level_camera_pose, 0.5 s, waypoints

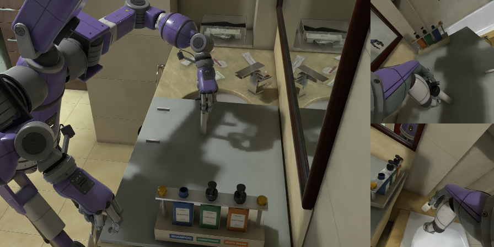R -182 645 516, 0 100 1, 91 1 -42, 50, tips 15 14 124, 24 79 125, 6 79 125, -10 40 66. L 66 776 1134, 0 100 0, -21 0 98, 38, tips 16 -19 125, 24 -73 126, 6 -71 125, -10 -40 66. Base. Camera 921, 0 60 80, 100 0 0
R455661379500600501591501458050t500500500i500500500m500500500r500500500 L516694534500600500479500598038t500500500i500500500m500500500r500500500 B500500500

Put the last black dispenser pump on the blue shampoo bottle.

R454661379500600501591501458050r500500499 L517694534501600500479500598012t499491500i500511500m500510500
